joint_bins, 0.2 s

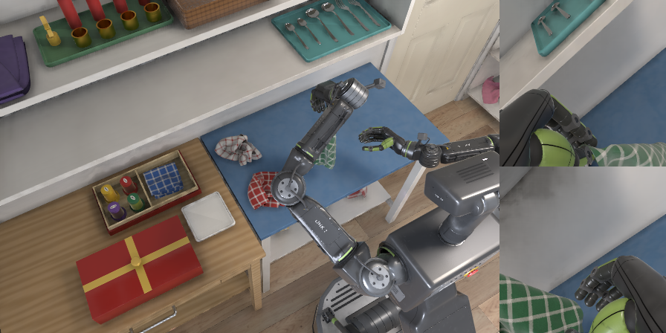R joints 64 67 -83 135 -8 -38 166, 465 -105 1009, 37 90 -24, 92 -38 0, 35, tips 15 22 124, 21 71 125, 4 72 125, -13 72 122, -28 74 110. L joints 112 19 -69 84 72 -98 55, 526 41 1216, 7 -1 -100, -99 10 -7, 0, tips 14 -40 125, 23 -51 126, 4 -50 126, -13 -47 121, -27 -49 109. Torso joints 376. Base. Camera -128 622 2206, 49 -23 -84, -47 -88 -4

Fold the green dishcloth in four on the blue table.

119 122 139 131 134 116 120 92 128 128 128 128 128 128 128 128 128 128 128 128 128 128 128 131 123 123 124 123 118 147 0 128 128 128 128 128 128 128 128 128 128 128 128 128 128 128 128 128 128 128
